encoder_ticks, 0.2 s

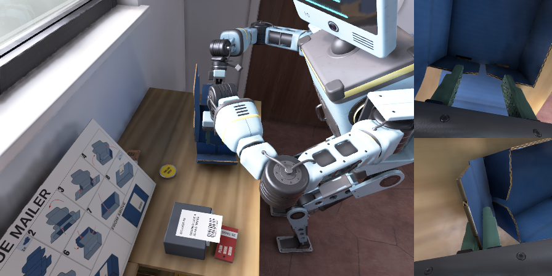R joints 106 54 -74 110 -82 72 -126, 496 -174 66, 1 47 -88, 2 88 47, 2. L joints 115 31 -79 103 86 -93 -21, 506 101 78, 1 -9 -100, -100 3 -1, 56. Torso joints 310. Base. Camera 569 749 719, -3 -72 -70, -100 0 4
3250,2661,1210,3299,1110,2869,610,2,3357,2403,1146,3221,3027,994,1811,56,310,0,0,2048

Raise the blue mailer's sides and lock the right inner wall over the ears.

3249,2659,1210,3296,1108,2869,610,23,3353,2403,1143,3217,3023,998,1808,56,310,0,0,2048
